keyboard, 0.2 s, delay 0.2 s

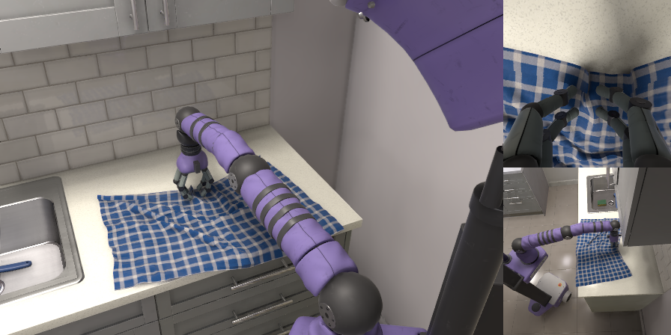R -174 923 1213, 0 100 1, 91 0 42, 26, tips 19 -21 147, 18 21 147, -18 20 147, -18 -21 146. Camera 1860, 0 57 82, 100 0 0

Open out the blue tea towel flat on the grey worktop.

> x10 thumb 0 2 0 index 0 -3 0 middle 0 -3 0 ring 0 3 0
